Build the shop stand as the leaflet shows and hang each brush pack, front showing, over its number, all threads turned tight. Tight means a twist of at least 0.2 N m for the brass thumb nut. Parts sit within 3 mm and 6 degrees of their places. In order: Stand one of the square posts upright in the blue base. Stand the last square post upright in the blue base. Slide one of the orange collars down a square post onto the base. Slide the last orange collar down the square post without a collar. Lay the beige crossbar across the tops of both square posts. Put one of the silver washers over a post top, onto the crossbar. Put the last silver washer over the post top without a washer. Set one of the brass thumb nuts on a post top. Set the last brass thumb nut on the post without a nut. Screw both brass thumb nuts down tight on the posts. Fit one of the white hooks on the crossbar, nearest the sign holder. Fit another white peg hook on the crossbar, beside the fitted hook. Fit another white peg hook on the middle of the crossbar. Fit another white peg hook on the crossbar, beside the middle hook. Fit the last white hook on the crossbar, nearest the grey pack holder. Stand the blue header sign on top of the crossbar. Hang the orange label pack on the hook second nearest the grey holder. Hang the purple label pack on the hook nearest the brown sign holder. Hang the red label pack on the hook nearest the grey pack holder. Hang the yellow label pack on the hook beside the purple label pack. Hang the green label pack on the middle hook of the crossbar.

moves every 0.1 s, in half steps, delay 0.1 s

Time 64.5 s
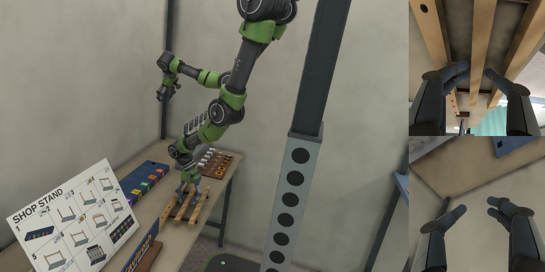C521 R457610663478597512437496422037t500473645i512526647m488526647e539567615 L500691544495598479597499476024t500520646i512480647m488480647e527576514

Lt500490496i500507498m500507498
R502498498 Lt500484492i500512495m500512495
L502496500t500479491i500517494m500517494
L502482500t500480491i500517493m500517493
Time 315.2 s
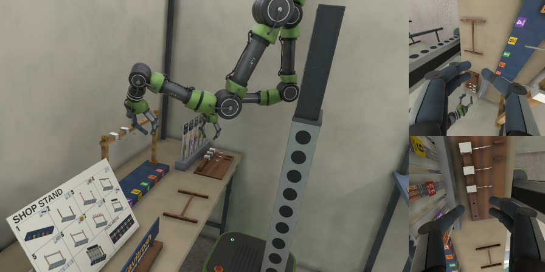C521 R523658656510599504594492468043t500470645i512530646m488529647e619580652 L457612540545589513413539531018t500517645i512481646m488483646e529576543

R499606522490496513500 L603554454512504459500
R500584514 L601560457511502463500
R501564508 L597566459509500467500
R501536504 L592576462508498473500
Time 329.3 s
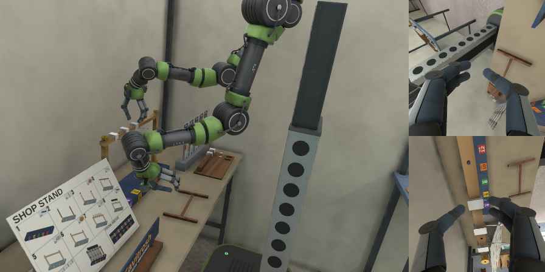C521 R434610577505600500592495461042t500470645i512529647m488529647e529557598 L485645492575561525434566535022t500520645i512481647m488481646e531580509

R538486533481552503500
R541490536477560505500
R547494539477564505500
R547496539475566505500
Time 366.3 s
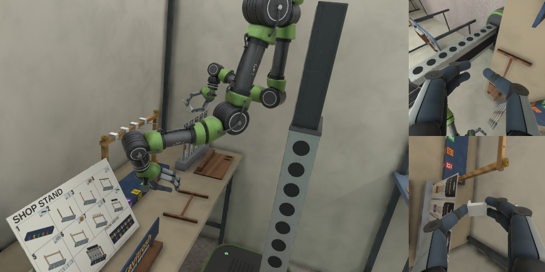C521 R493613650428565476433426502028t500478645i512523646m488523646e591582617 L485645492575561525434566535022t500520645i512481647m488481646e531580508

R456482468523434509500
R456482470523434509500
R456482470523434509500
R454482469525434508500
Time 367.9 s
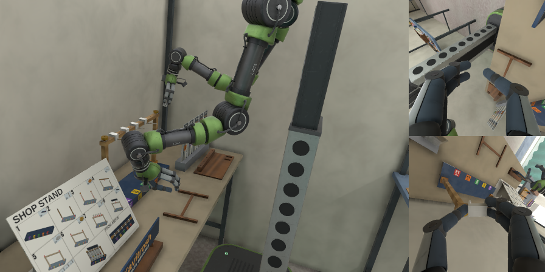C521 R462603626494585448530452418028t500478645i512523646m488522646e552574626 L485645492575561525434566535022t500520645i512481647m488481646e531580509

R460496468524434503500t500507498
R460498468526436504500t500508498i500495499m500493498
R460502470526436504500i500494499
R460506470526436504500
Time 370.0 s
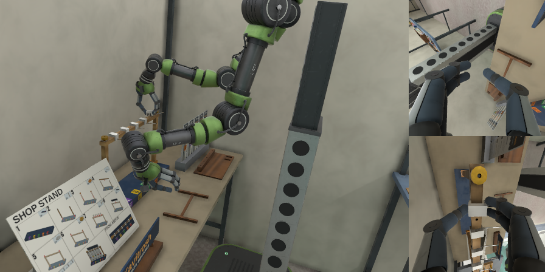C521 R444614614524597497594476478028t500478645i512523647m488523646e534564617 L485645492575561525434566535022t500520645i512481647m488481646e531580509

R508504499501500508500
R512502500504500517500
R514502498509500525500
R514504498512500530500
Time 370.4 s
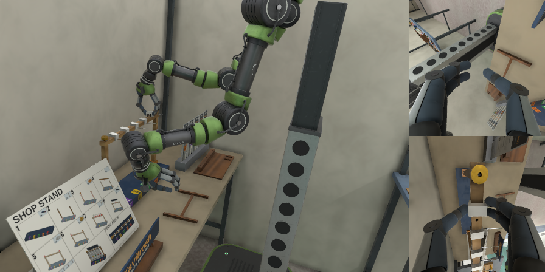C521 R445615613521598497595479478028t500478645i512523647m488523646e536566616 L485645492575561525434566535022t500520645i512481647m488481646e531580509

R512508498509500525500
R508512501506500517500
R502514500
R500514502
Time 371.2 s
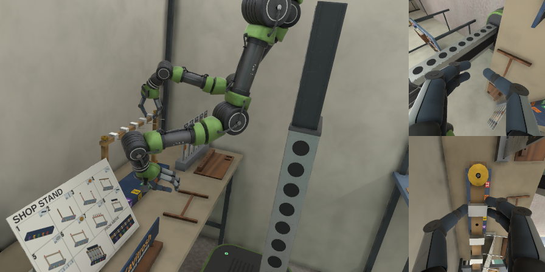C521 R445618613505600503597496477028t500478645i512523647m488523646e546571616 L485645492575561525434566535022t500520645i512481647m488481646e531580509

hold
L502500498500500502500
Rt500503499i500498499m500497499 L494504483501500510500
Rt500499500i500501500m500501500 L485510462499498520500
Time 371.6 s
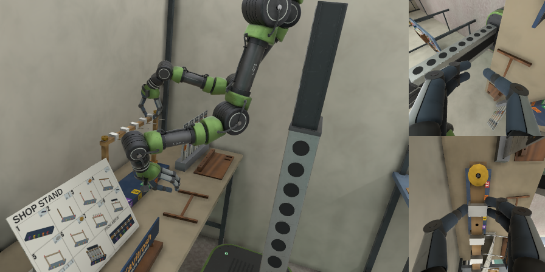C521 R446618613505600503597496477028t500478645i512523647m488523646e546572616 L485645492575561525434566535022t500520645i512481647m488481646e531580509

Rt500498500i500502500m500502500 L473518434499496534500
R504496501t500497500i500503500m500503500 L464526410498496546500
R504480501t500496500i500504500m500504500 L457532389498494556500
R504460503t500504500i500496500m500496500 L452534376495494564500
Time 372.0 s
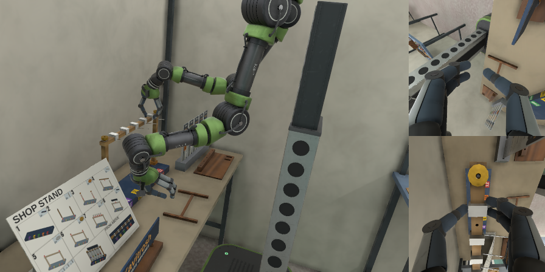C521 R446618613505600503597496477032t500476645i512525647m488524646e546572616 L480648483563573526423554534022t500520645i512481647m488481646e531579506

R505446509496508501500i500489500m500490500 L453534374493494566500
R510444517489516505500t500501500i500499500m500499500 L456532381491494565500
R518450533483528506500t500504499i500497499m500497499 L464530398490494557500
R524458546477536509500t500504500i500495500m500495500 L471530419492494545500
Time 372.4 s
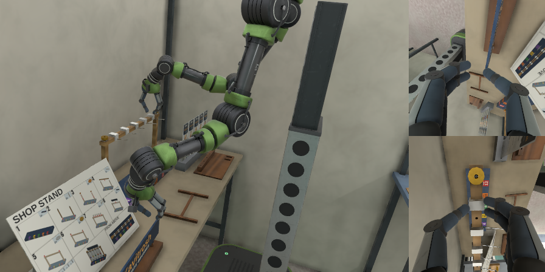C521 R446611614504600501596496474024t500478645i512520647m488520646e546571616 L471655462531591526407523530022t500520645i512481647m488481646e531579500

R527464556472544510500t500504500i500495500m500496500 L483534447494496529500
R528470562470548510500t500503501m500496501 L490538468496498518500
R527472566470548510500t500501500m500499500 L498530488497498510500
R527474568470548512500t500505499i500496499m500497499
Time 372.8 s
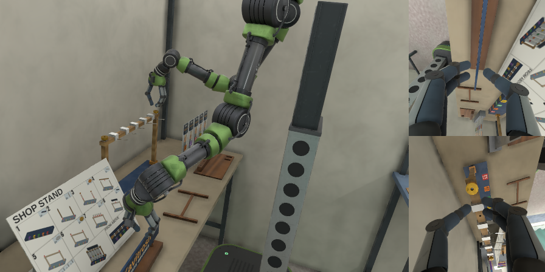C521 R450604622497599485588496452018t500482645i512517647m488517646e550574620 L466661450511597523404504527022t500520645i512481647m488481646e530577495

R529476571470548512500t500501500i500499500m500499500
R528478573470550512500t500504499i500497499m500497499
R530480573470550512500t500500501i500499500m500500501
R531480571470548512500t500503499i500497499m500497499
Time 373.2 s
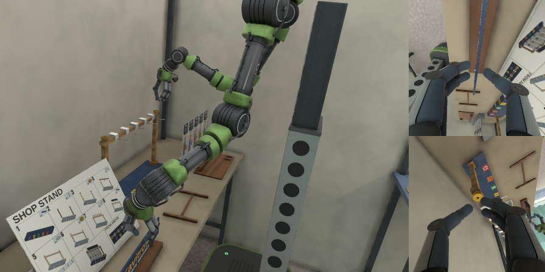C521 R454600633483594471571491430014t500484645i512515646m488515646e556576625 L466663450508597523403502526022t500520645i512481647m488481646e530577495

R531478571470548512500t500499501i500501501m500500501
R529478571470548512500
R529478571470548512500
R531480571472548512500
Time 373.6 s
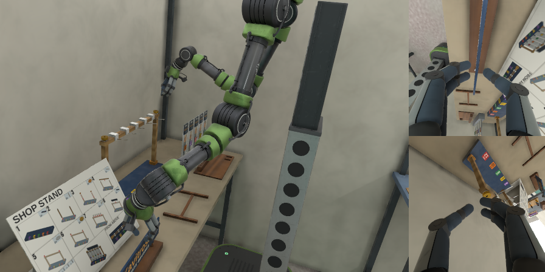C521 R458596645467586462549481415012t500485645i512514646m488514647e562577628 L466663450508597523403502526022t500520645i512481647m488481646e530577495

R531480571472550512500
R533480571472550514500
R531478571470550514500
R533480569470548514500
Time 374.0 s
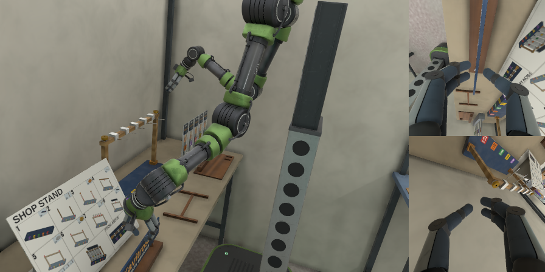C521 R462593657449576460525469408013t500484646i512515647m488515647e567579630 L466663450508597523403502526022t500520645i512481647m488481646e530577495

R531478569470548514500
R533480569470548514500
R531480569470548514500
R531480569472548514500
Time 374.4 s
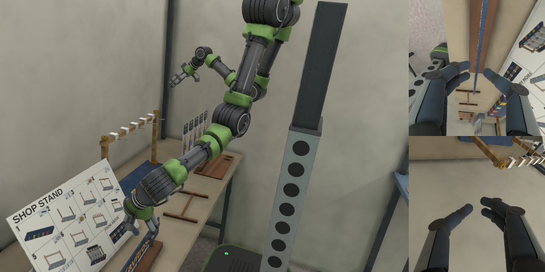C521 R467589669432564464502453412013t500484646i512515647m488515647e572580630 L466663450508597523403502526022t500520645i512481647m488481646e530577495

R531480569472548514500
R533480569470548514500
R533478569470548514500
R533478567470548514500
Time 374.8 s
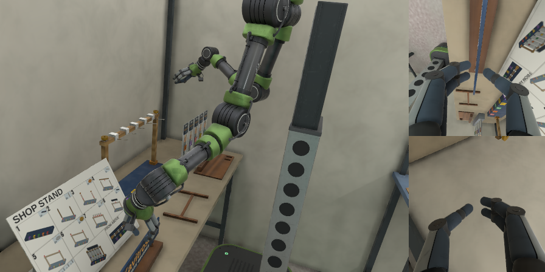C521 R471585681418552476483438424013t500484646i512515647m488515647e575580631 L466663450508597523403502526022t500520645i512481647m488481646e530577495

R533478567470548514500
R533480567470548514500
R533480569470548516500
R533480567472548516500
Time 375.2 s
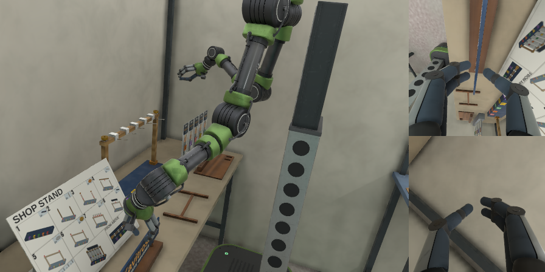C521 R476581693410542492469423443013t500484646i512515647m488515647e576580632 L466663450508597523403502526022t500520645i512481647m488481646e530577495

R531480565472546516500
R530480561474542515500
R525484550478536511500
R519488537485528508500
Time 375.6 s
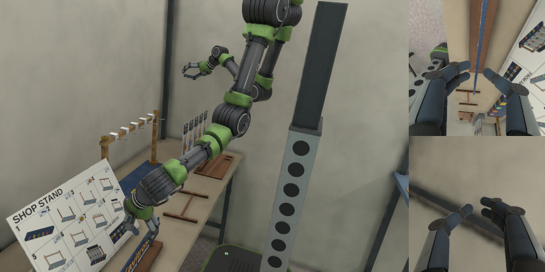C521 R481578705406534511465413467013t500484646i512515647m488515647e577580633 L466663450508597523403502526022t500520645i512481647m488481646e530577495

R513492522491516505500
hold
R504498503498502502500
hold
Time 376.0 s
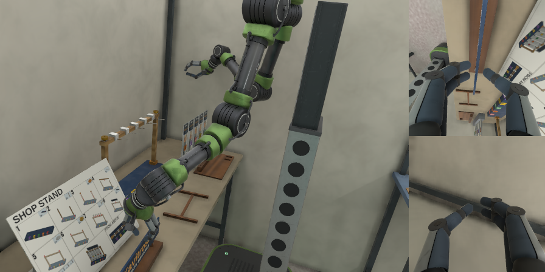C521 R483576710407531520465409477013t500484646i512515647m488515647e577580634 L466663450508597522403502526022t500520645i512481647m488481646e530577495

hold
hold
hold
L500512498
L498526498
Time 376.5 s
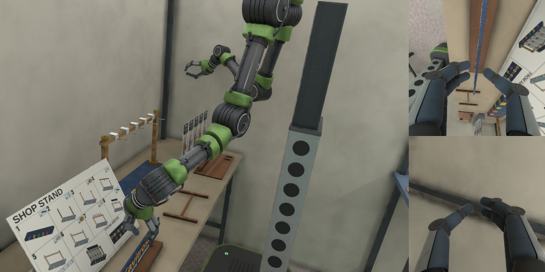C521 R483576710407531520465409478013t500484646i512515647m488515647e577580634 L466663450508597522403502526022t500520645i512481647m488481646e530577495

L498536498500502498500
L500538500
L500536500
L502534500
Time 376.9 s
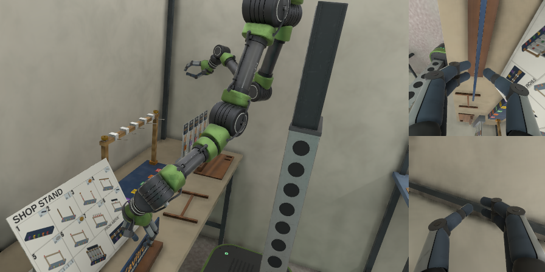C521 R483576710407531520465409478013t500484646i512515647m488515647e577580634 L466669449510597523404503527022t500520645i512481647m488481646e527576492

L502522500
hold
hold
Lt500497500i500504500m500504500
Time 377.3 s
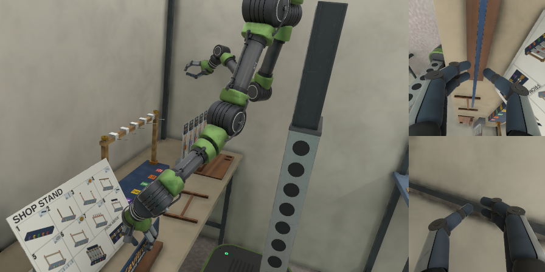C521 R483576710407531520465409478013t500484646i512515647m488515647e577580634 L466673449510597523404503527022t500520645i512481647m488481646e525575489

Lt500496500i500505500
Lt500496500i500505500m500505500
L502500500t500496500i500505500m500505500
Lt500496500i500505500m500505500
Lt500496500i500505500m500505500
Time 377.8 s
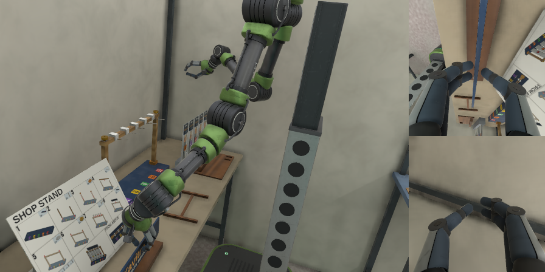C521 R483576710407531520465409478013t500484646i512515647m488515647e577580633 L466673449510597523404503527013t500516645i512486647m488485646e525575489

Lt500496500i500505500m500505500
Lt500496500i500505500m500505500
Lt500496500i500505500m500505500
Lt500499500i500501500m500501500
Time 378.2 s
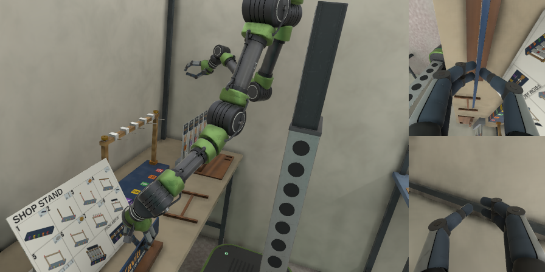C521 R483576710407531520465409478013t500484646i512515647m488515647e577580633 L466673449510597523404503527004t500512645i512491647m488491647e525574489

Lt500494497i500505497m500504498
Lt500488494i500509495m500509496
L502496500t500484492i500513494m500512494
L502478500
L502458500
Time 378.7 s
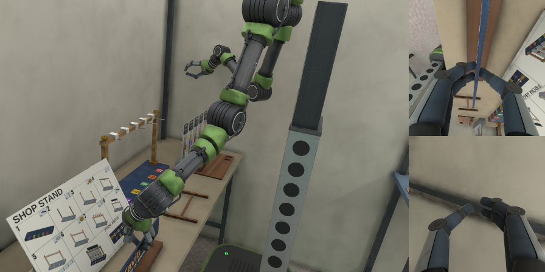C521 R483576710407531520465409478013t500484646i512515647m488515647e577580634 L466673449510597523404503527001t500510645i512492646m488492647e525575489

L504444501
L502442500
L504460501
L502478500
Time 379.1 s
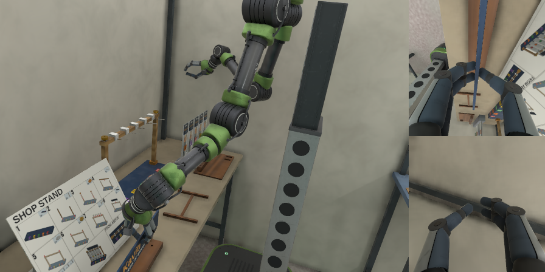C521 R483576710407531520465409478013t500484646i512515647m488515647e577580633 L466666449509597522404503527001t500510645i512492647m488492646e528576493

hold
hold
hold
L493490505495506503500
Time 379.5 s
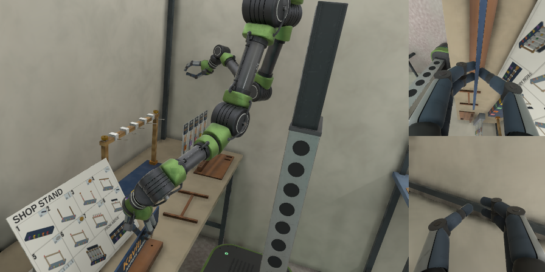C521 R483576710407531520465409478013t500484646i512515647m488515647e577580633 L466663449510597523404503527001t500510645i512492647m488492646e529577494

L486482514487514506500
L476470525476524511500
L469460532470534514500
L462450539464540515500
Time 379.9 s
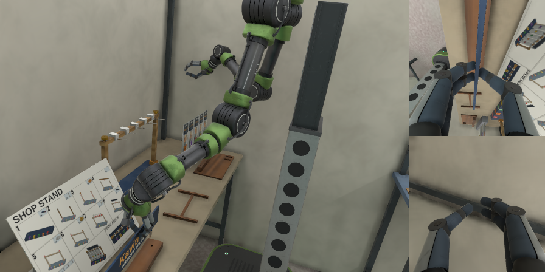C521 R483576710407531520465409478013t500484646i512515647m488515647e577580633 L463661451508598516406502533001t500510645i512492647m488492646e530578497

L457444547457546516500
L457440551455548518500
L456436553455550520500
L456434553455550520500
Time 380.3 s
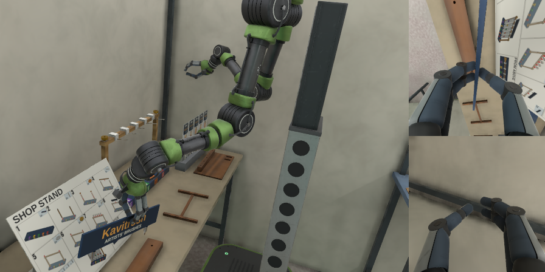C521 R483576710407531520465409478013t500484646i512515647m488515647e577580633 L456652458500600491417505555001t500510645i512492647m488492646e536580507

L458432553455550520500
L458432553455548520500
L458432553455548520500
L460432555457550520500
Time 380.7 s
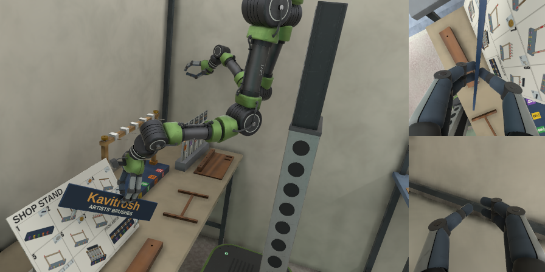C521 R483576710407531520465409478013t500484646i512515647m488515647e577580633 L448641466482593467435514575001t500510645i512492647m488492646e544581514

L460432555457550520500
L462430557457550520500
L462430557457550520500t500486494i500513494
L466432558457550520500
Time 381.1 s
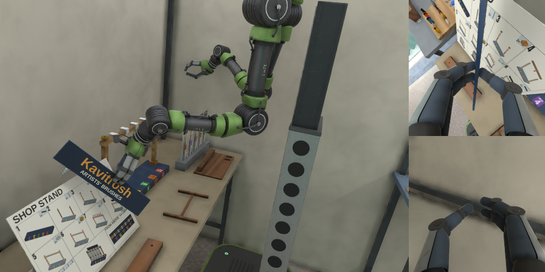C521 R483577710407531520465409478013t500484646i512515647m488515647e577580633 L440629475460579453457529585001t500510645i512492647m488492646e550582518

L468432558457552520500
L470434556457552518500
L472434557455552518500
L474436557457552516500
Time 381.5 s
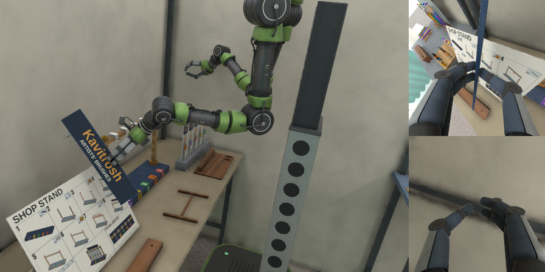C521 R483577710407531520465409478013t500484646i512515647m488515647e577580633 L433617485437560450478548585001t500510645i512492647m488492646e556581519

L476438555457552516500
L480440556458552514500
L484446554456554514500
L486448555456554514500
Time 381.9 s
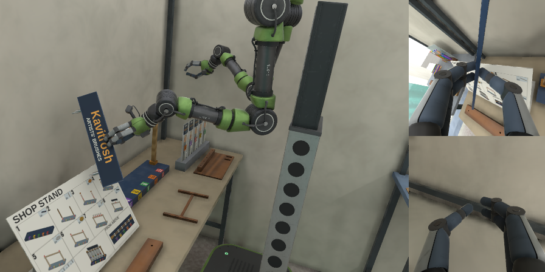C521 R483577710407531520465409478013t500484646i512515647m488515647e577580633 L428606495418541460498568574001t500510645i512492647m488492646e559581519

L487452553458554512500
L489454553458554510500
L491458553458554510500
L493460553456554510500
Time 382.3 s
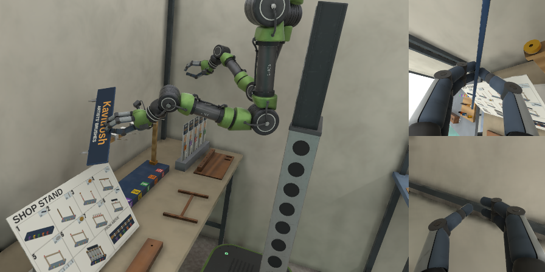C521 R484577710407531520465409478013t500484646i512515647m488515647e577580633 L426597505406527479513585552001t500510645i512492647m488492646e560581518

L495464554456554510500
L497466554456554510500
L499472552460552509500
L501480536473536506500
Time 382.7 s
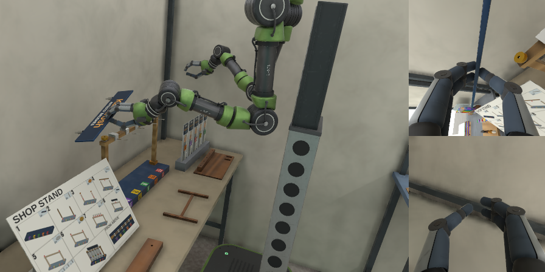C521 R483577710407531520465409478013t500484646i512515647m488515647e577580633 L424591515402519505520595523001t500510645i512493647m488492646e559581518

L501490518485520504500
hold
hold
hold
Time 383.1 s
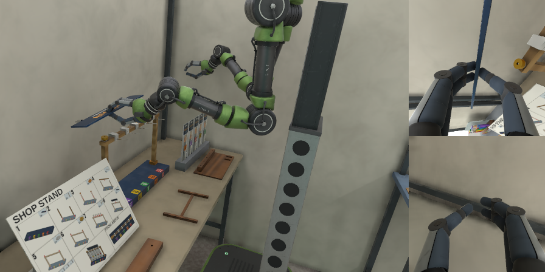C521 R483577710407531520465409478013t500484646i512515647m488515647e577580633 L424588521403518518519598507001t500510645i512493646m488492646e558581518

hold
hold
hold
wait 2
L502490516488518502500
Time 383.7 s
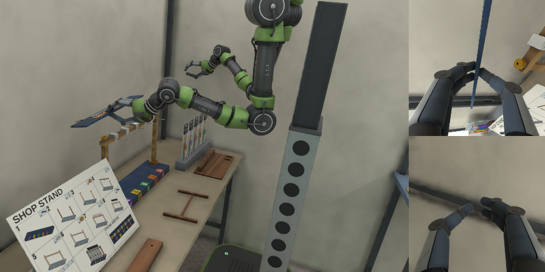C521 R483577710407531520465409478013t500484646i512515647m488515647e577580633 L424589521403518518519598507001t500510645i512493646m488492646e558581518

L501482535473534506500
L501474551460548509500
L503474555456552510500
L504476557456554510500
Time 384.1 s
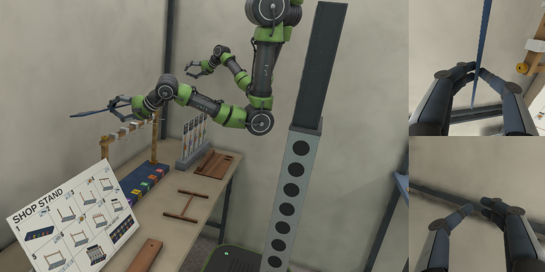C521 R483577710407531520465409478013t500484646i512515647m488515647e577580633 L424586527408519534515598488001t500510645i512493646m488492646e556581518

L506478557456554512500
L506480557456554512500
L508482558456554512500
L506484555458554512500
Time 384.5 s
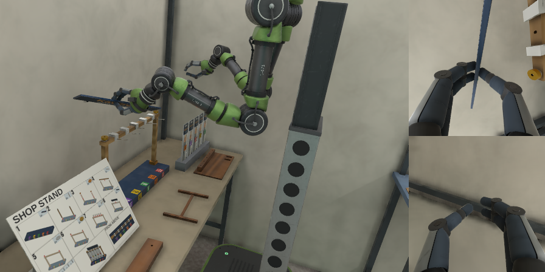C521 R483577710407531520465409478013t500484646i512515647m488515647e577580633 L425583538421525556501592460001t500510645i512493646m488492646e551582517

L506484555458554512500
L506486555458554512500
L506488555458554512500
L508490556460554513500
